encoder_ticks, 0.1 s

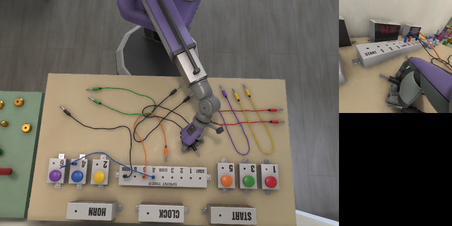R joints -49 83 100 -41 -62 107, 577 445 1, 26 33 -91, 80 -60 0, 8, tips 18 29 104, 18 67 105, 6 36 86, -9 31 78, -18 32 70. Torso joints 528. Base. Camera 718 388 1120, -21 -9 -97, -38 92 0
1493,2992,100,1584,1338,3266,8,18,29,104,18,67,105,6,36,86,-9,31,78,-18,32,70,528,0,0,2048

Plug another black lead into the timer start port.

1493,2989,100,1583,1341,3268,7,18,28,104,18,67,105,6,36,86,-9,31,78,-18,33,71,528,0,0,2048
